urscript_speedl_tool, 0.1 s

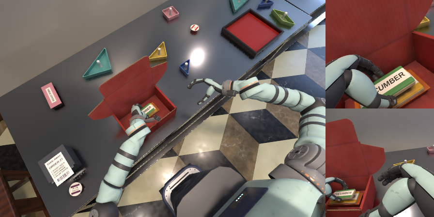R 127 637 327, -74 57 -34, -42 0 91, 69, tips 12 -2 105, 18 80 105, 3 80 105. L -98 763 299, 28 91 30, 63 6 -77, 41, tips 14 -12 105, 18 -65 105, 3 -66 105. Base. Camera 826, -1 92 38, 100 1 0

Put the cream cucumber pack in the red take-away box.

speedl(in_tool([0.000, 0.000, 0.000, 0.00, 0.00, 0.00]), a=5) # right
rq_move(36) # right
set_thumb([0.000, 0.000, 0.000]) # right
set_index([0.000, 0.000, 0.000]) # right
set_middle([0.000, 0.000, 0.000]) # right
speedl(in_tool([-0.014, 0.008, 0.028, 0.00, 0.00, 0.00]), a=5) # left
rq_move(173) # left
set_thumb([0.000, 0.000, 0.000]) # left
set_index([0.000, 0.000, 0.000]) # left
set_middle([0.000, 0.000, 0.000]) # left
set_base([0.000, 0.000, 0.00])
